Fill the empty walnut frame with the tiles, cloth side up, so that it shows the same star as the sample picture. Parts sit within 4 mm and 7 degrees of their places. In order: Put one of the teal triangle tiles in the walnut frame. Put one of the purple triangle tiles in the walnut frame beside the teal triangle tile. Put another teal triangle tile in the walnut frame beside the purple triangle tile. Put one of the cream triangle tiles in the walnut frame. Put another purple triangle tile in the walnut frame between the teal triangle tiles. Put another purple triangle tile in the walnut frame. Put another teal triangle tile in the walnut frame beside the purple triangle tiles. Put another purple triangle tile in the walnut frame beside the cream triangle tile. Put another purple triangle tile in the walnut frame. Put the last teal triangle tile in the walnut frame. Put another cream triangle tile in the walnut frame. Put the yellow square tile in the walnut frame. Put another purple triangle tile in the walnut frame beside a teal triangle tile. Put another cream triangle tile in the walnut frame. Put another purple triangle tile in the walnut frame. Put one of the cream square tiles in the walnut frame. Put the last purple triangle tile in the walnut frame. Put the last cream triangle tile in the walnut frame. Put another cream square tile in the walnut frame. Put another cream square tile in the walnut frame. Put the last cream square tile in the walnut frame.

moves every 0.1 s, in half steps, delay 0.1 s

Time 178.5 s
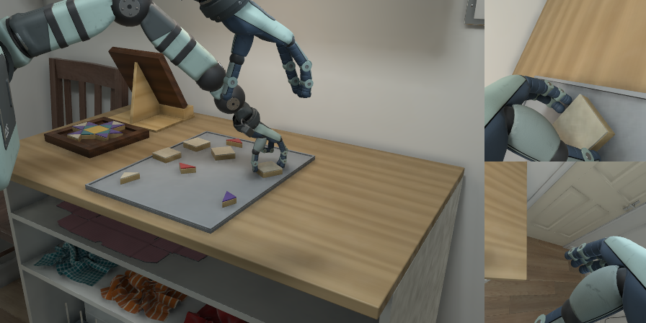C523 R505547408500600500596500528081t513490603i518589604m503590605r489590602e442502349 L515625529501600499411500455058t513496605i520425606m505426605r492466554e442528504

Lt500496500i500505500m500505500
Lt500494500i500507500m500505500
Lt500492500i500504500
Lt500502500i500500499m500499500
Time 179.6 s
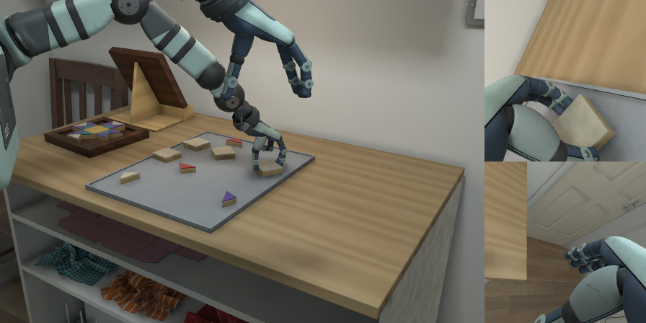C523 R505547408500600500596500528081t513490603i518589604m503590605r489590602e442502349 L515624529501600499411500455050t513493605i520430605m505431605r492466553e441526504

L475466516500496500500
L451472532499492502500m500504499r500500498
L430480549500490500500
L415484557500490500500
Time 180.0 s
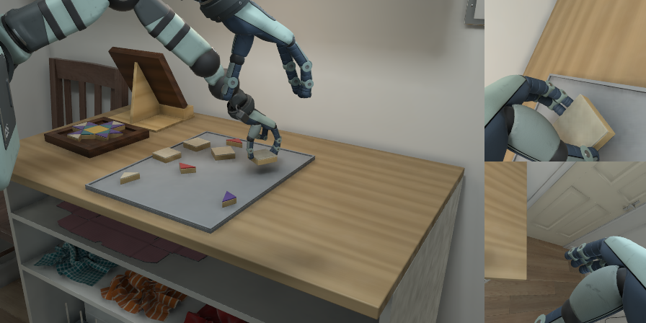C523 R505547408500600500596500528081t513490603i518589604m503590605r489590602e442502349 L510616532500600499412500453050t512493605i520431605m505431605r492466550e438519505

L410488562500490500500r500499499
L407490563500490500500
L408494561500492500500
L408494561499492502500
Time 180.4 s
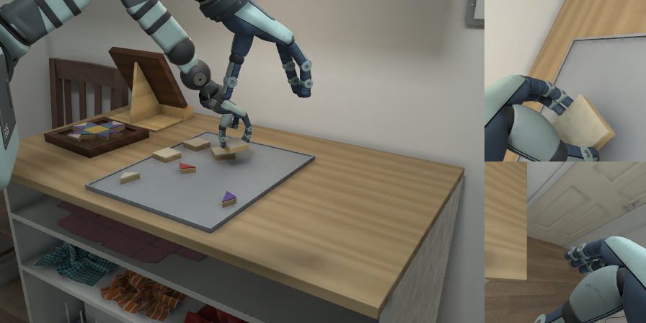C523 R505547408500600500596500528081t513490603i518589604m503590605r489590602e442502349 L495614543501600499415500447050t512493605i520431605m505431605r492466549e431511511

L410494562499492502500
L408494561500492500500
L408496561500492500500
L410496560500492500500
